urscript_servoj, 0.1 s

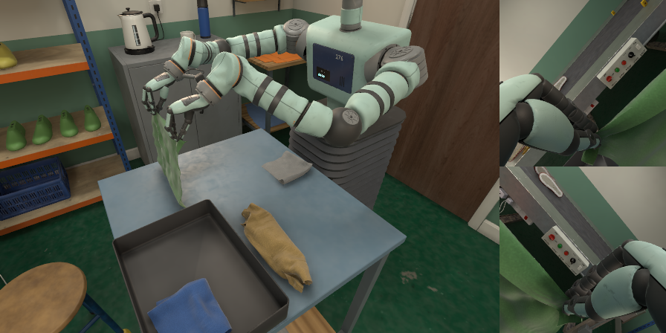R joints 81 43 -49 83 61 -80 72, 704 -121 212, 30 3 -95, 95 9 30, 0, tips 12 31 106, 17 41 105, 4 42 106. L joints 80 31 -39 79 55 -90 73, 701 72 224, 30 -3 -95, -95 7 -30, 0, tips 10 -32 105, 14 -45 106, 3 -42 105. Torso joints 200. Base. Camera 858 672 576, -41 -68 -60, -85 52 -1
servoj([1.4155, 0.7459, -0.8495, 1.4421, 1.0576, -1.3981, 1.2618]) # right
rq_move(255) # right
set_thumb([0.012, 0.031, 0.106]) # right
set_index([0.017, 0.041, 0.105]) # right
set_middle([0.004, 0.042, 0.106]) # right
servoj([1.3968, 0.5404, -0.6842, 1.3868, 0.9543, -1.5720, 1.2713]) # left
rq_move(255) # left
set_thumb([0.010, -0.032, 0.105]) # left
set_index([0.014, -0.045, 0.106]) # left
set_middle([0.003, -0.042, 0.105]) # left
set_torso([0.200])
set_base([0.000, 0.000, 0.0000])

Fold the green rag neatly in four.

servoj([1.3856, 0.7608, -0.8554, 1.5012, 1.1057, -1.4624, 1.3020]) # right
set_thumb([0.015, 0.056, 0.095]) # right
set_index([0.016, 0.026, 0.099]) # right
set_middle([0.004, 0.033, 0.101]) # right
servoj([1.3575, 0.5447, -0.6812, 1.4480, 1.0108, -1.6582, 1.3163]) # left
set_thumb([0.015, -0.052, 0.098]) # left
set_index([0.016, -0.030, 0.100]) # left
set_middle([0.004, -0.037, 0.102]) # left
